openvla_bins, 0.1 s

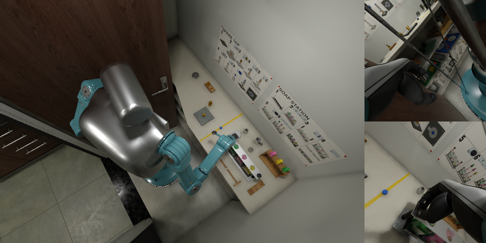R 312 109 1209, 5 33 94, 84 -52 14, 16, tips 16 30 124, 24 60 125, 6 61 125. L -275 5 1467, 6 34 94, -98 22 -2, 45, tips 15 -17 124, 24 -76 125, 7 -77 125. Base. Camera 2169, -2 -34 -94

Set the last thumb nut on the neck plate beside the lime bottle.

128 128 128 128 130 135 2 128 128 128 128 128 128 128 128 128 128 128 128 128 128 128 120 128 128 128 128 128 128 128 128 128 128 128 128
